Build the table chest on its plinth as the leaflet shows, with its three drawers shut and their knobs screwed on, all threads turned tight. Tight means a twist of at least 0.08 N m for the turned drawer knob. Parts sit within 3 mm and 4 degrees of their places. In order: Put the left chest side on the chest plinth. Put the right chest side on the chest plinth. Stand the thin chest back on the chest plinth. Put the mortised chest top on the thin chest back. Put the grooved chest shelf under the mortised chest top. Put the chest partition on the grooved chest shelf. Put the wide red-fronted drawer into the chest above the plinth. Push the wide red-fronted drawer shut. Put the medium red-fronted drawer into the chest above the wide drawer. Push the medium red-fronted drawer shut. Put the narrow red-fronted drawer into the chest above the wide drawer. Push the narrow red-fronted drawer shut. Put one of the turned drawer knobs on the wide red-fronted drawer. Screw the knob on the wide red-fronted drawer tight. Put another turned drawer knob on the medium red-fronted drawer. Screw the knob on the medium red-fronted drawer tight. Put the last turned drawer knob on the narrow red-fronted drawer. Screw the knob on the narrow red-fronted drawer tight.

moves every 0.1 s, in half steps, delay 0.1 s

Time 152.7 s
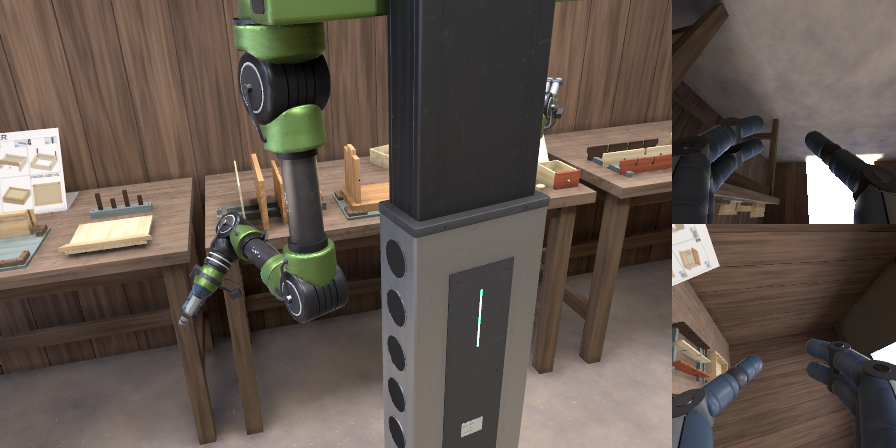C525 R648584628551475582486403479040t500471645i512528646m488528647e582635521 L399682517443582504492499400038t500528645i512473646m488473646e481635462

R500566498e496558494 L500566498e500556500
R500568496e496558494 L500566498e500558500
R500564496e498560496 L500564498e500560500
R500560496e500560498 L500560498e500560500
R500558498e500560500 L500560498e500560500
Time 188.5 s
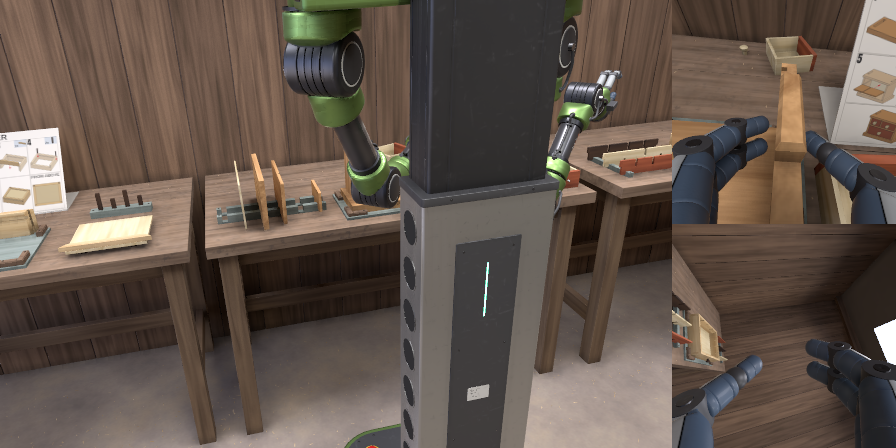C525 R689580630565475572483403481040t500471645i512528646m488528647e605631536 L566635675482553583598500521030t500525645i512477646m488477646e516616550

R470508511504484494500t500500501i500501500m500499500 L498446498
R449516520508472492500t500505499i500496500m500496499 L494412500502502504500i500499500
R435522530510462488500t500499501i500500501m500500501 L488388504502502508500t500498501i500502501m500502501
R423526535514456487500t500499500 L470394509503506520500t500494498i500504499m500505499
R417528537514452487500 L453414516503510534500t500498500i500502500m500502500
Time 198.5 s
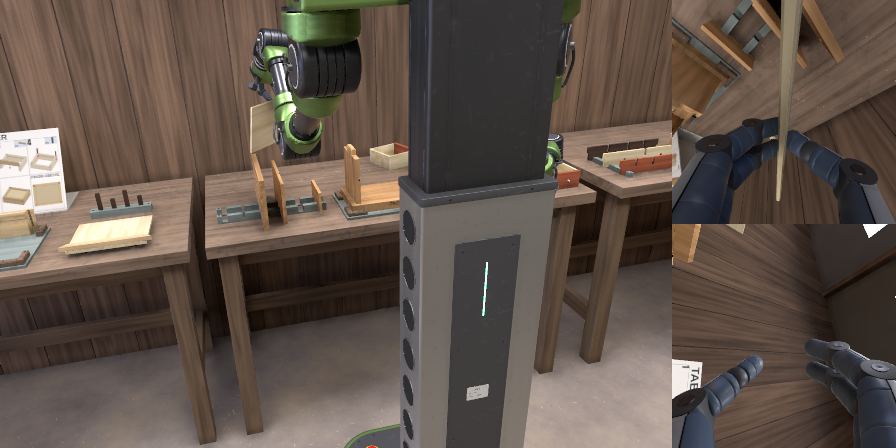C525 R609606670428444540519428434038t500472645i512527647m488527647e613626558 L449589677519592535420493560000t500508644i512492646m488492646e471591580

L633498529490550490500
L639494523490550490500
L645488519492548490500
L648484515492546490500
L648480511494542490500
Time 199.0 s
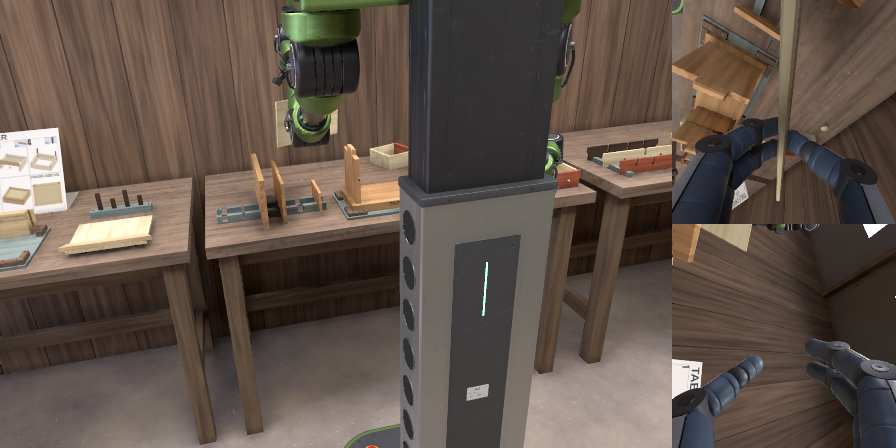C525 R609606670428444540519428434038t500472645i512527647m488527647e613626558 L476589682533592520444502582000t500508644i512492646m488492646e479585586

L648478507496540490500
L650478505498536492500
L652480503500532494500
L652484503500528498500
L650490503502526500500
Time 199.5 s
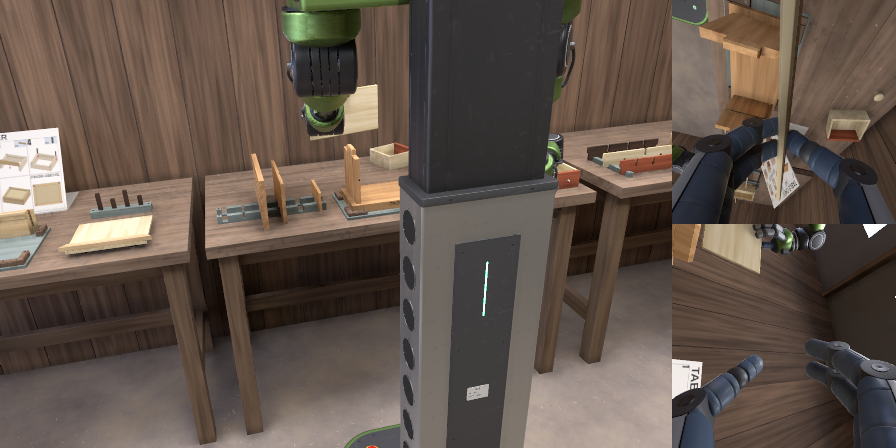C525 R609606670428444540519428434038t500472645i512527647m488527647e613626558 L505585684542591509466507594000t500508644i512492646m488492646e490579589

L642504503502522502500
L628518503502520504500
L590534501
L552544498t500474485i500524487m500525486
L520536497
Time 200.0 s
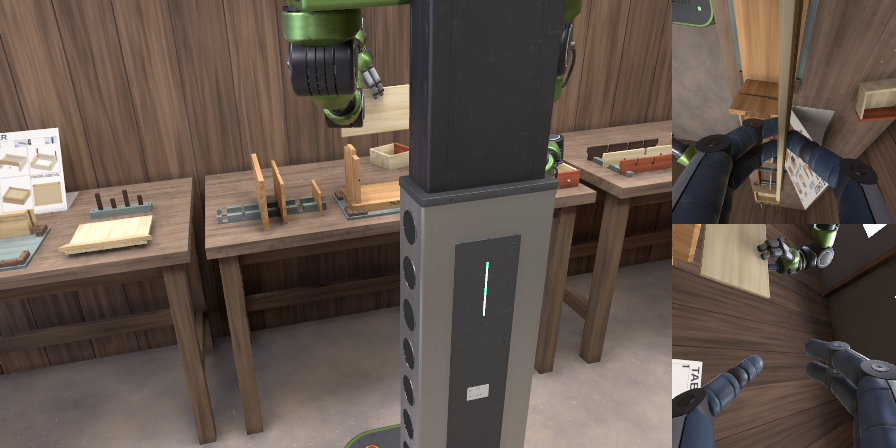C525 R610606670428444540519428434038t500472645i512527647m488527647e613626558 L529588685540591504479506598000t500508644i512492646m488492646e501577590

hold
hold
hold
hold
L500510496498504498500
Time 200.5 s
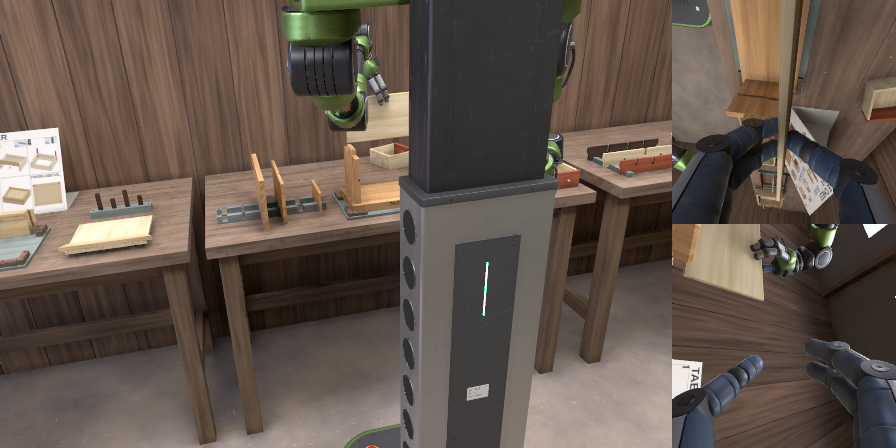C525 R609606670428444540519428434038t500472645i512527647m488527647e613626558 L531592685541591503479506598000t500508644i512492646m488492646e502579589

L498520496496506498500
L498524496496506498500
L498520498
L498516498
L498514496
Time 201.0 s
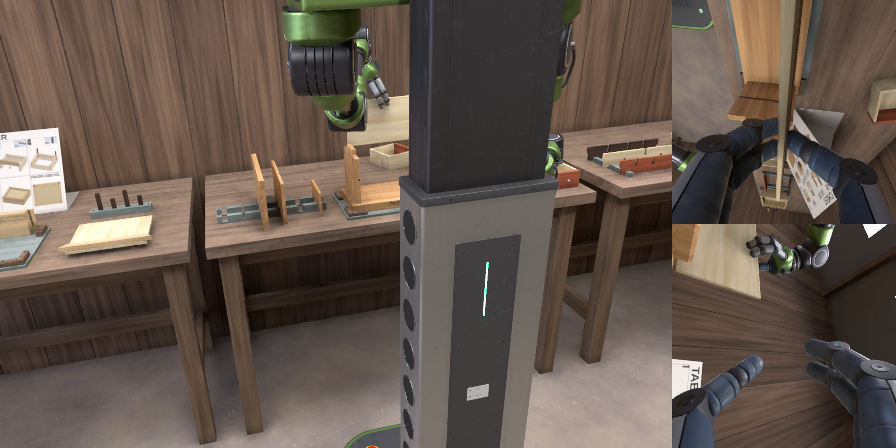C525 R609606670428444540519428434038t500472645i512527647m488527647e613626558 L531595685541591501482508598000t500508644i512492646m488492646e501579589

hold
hold
hold
hold
hold
hold
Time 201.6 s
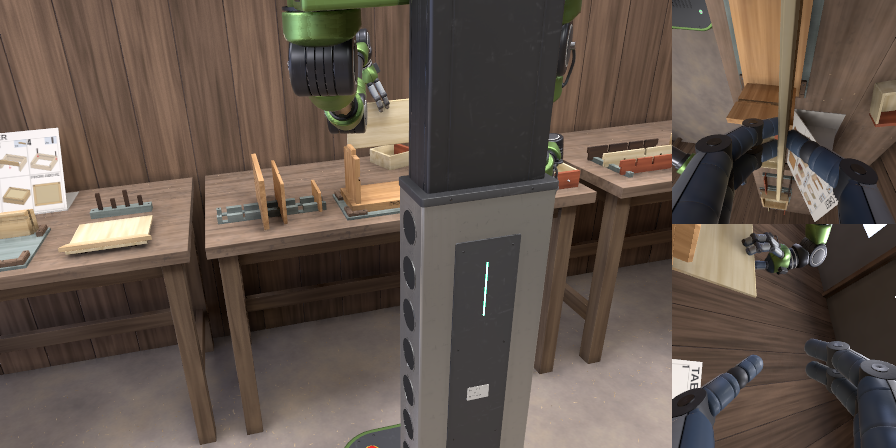C525 R609606670428444540519428434038t500472645i512527647m488527647e613626558 L531597684541591500482508598000t500508644i512492646m488492646e501580588

hold
L496496496
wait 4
L498518496
L498540496
L498562496
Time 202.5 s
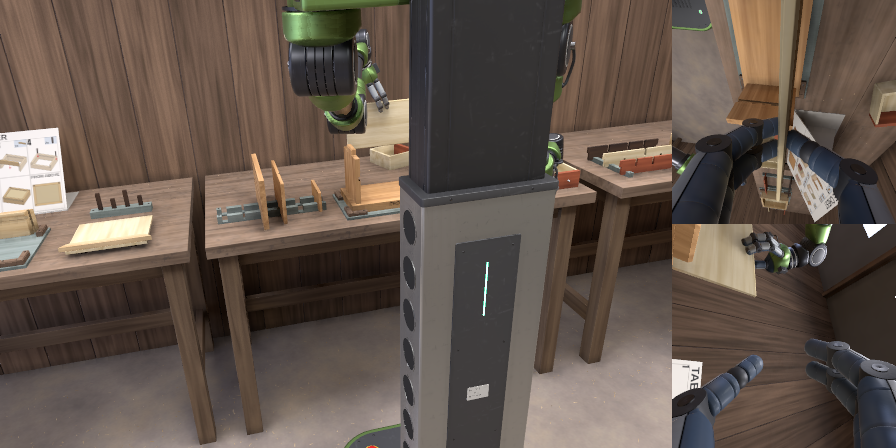C525 R609606670428444540519428434038t500472645i512527647m488527647e613626558 L531599684541591500482508598000t500508644i512492646m488492646e501581588

L500570498
L500576498
L500578498500500500500
L498580496
L498580496
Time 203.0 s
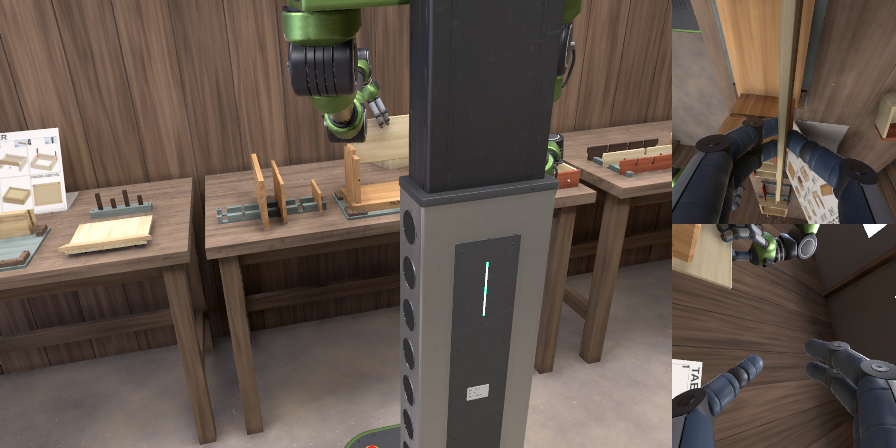C525 R609606670428444540519428434038t500472645i512527647m488527647e613626558 L531614685541591500482508598000t500508644i512492646m488492646e501587585

L498578496
L498578496
L498570496
L498562496500500500500t500475486i500524486m500526485
L498548496
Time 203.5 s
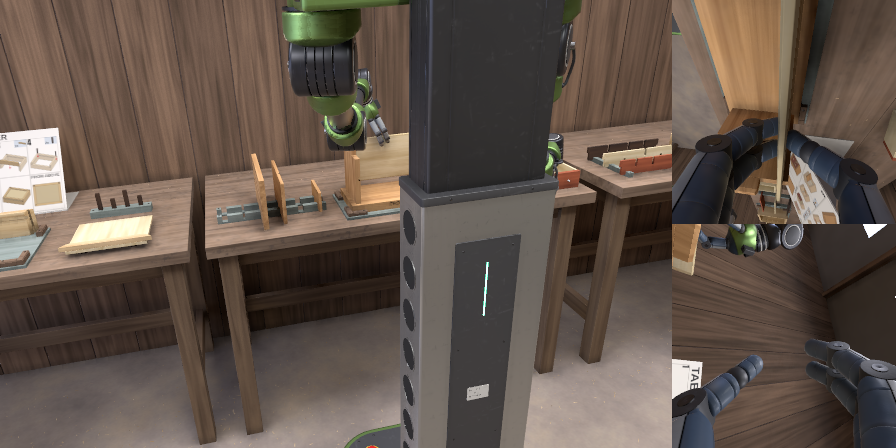C525 R609606670428444540519428434038t500472645i512527647m488527647e613626558 L531628684541591500482508598000t500508644i512492646m488492646e500590582

L498534496t500481490i500519490m500520489
L498520498t500493497i500507497m500507497
L498510498t500501500i500499500m500499500
Lt500502500i500498500m500498500
Lt500503500i500497500m500497500
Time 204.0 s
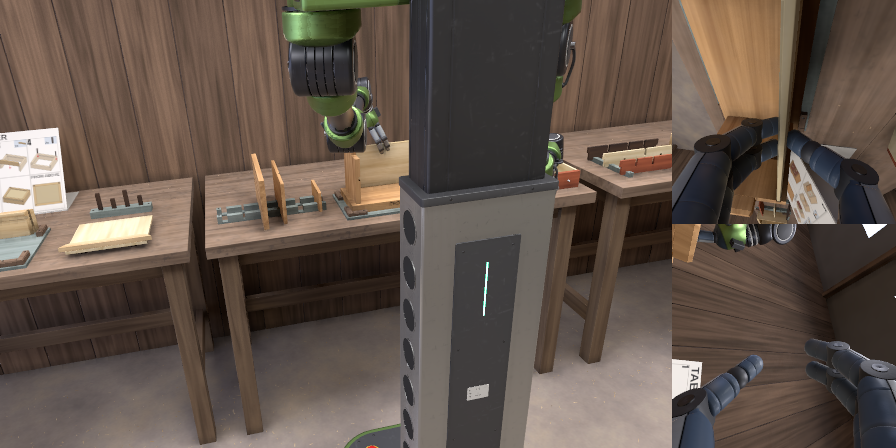C525 R609606670428444540519428434038t500472645i512527647m488527647e613626558 L531633684541591500482508598003t500511644i512490646m488490647e500591582

Lt500504500i500496500m500496500
L500500496t500510500i500490500m500490500
Lt500509501i500492500
Lt500506501
L498494496m500497500
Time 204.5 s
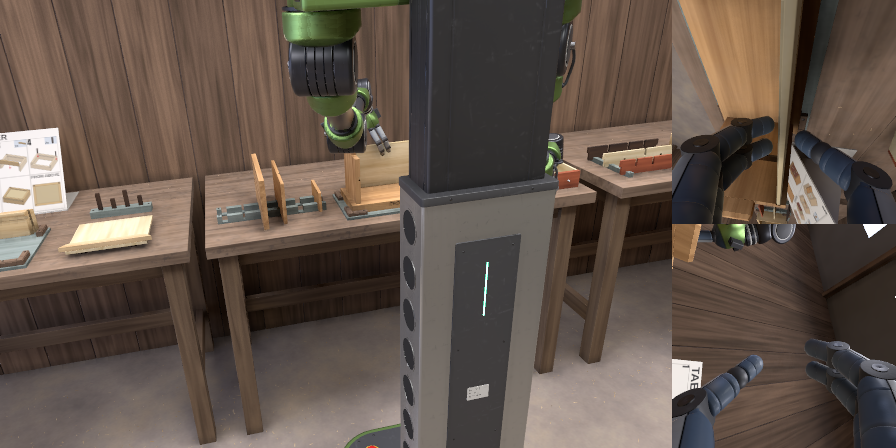C525 R609606670428444540519428434038t500472645i512527647m488527647e613626558 L531633684541591500482508598022t500520645i512481646m488481646e500591582

L498474498
L494450498
L478422499498492502500
L454406496496484502500t500505500i500495500m500496500
L422410495494472504500t500507500i500493500m500494500
